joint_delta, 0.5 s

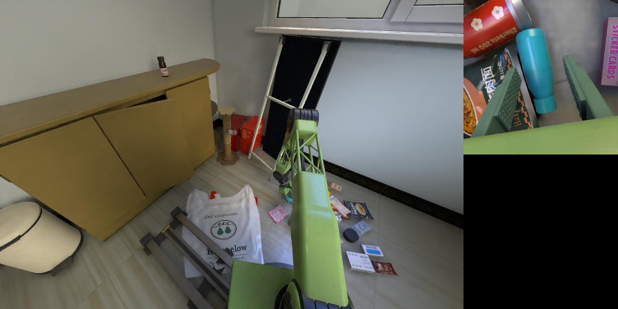R joints 3 73 105 -56 31 -5, 733 -144 43, -27 -42 -87, -84 54 0, 55. Torso joints 168. Base. Head 8 42. Camera 23 206 1096, 73 10 -67, 14 -99 0

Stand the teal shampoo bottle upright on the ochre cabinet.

R511522495463490530500 B500500500
